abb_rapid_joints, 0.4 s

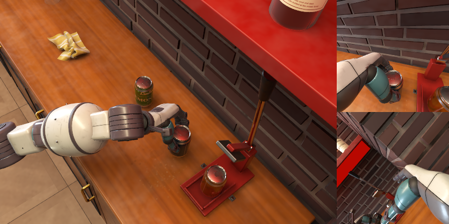R joints 44 31 9 143 34 -62 97, 655 -231 256, 62 78 -10, 79 -62 6, 119, tips 21 -14 152, 30 130 154, 6 130 155. L joints 92 27 -43 95 28 -91 83, 918 109 114, 26 -37 -89, -82 -58 0, 59, tips 21 -16 153, 30 -95 155, 5 -94 155. Torso joints 360. Camera 554 -223 954, 38 42 -82, 79 -61 6
T_ROB_R: MoveAbsJ [44.0,30.8,9.4,142.7,33.6,-62.4,97.0], vmax, fine, tool0;
T_ROB_R: g_MoveTo 119.0;
T_ROB_R: Set_thumb [21.3,-13.5,151.9];
T_ROB_R: Set_index [30.0,129.5,153.6];
T_ROB_R: Set_middle [5.7,130.2,154.5];
T_ROB_L: MoveAbsJ [92.2,27.3,-42.7,95.3,28.2,-90.5,83.2], vmax, fine, tool0;
T_ROB_L: g_MoveTo 58.6;
T_ROB_L: Set_thumb [21.3,-15.6,153.3];
T_ROB_L: Set_index [29.6,-95.4,154.5];
T_ROB_L: Set_middle [5.4,-93.7,154.6];
Set_torso [360.3];

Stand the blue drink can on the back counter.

T_ROB_L: MoveAbsJ [91.8,27.1,-42.7,95.4,28.0,-90.4,83.3], vmax, fine, tool0;
T_ROB_L: g_MoveTo 43.6;
T_ROB_L: Set_thumb [21.6,-25.7,152.5];
T_ROB_L: Set_index [29.3,-89.2,153.8];
T_ROB_L: Set_middle [5.7,-88.8,153.6];
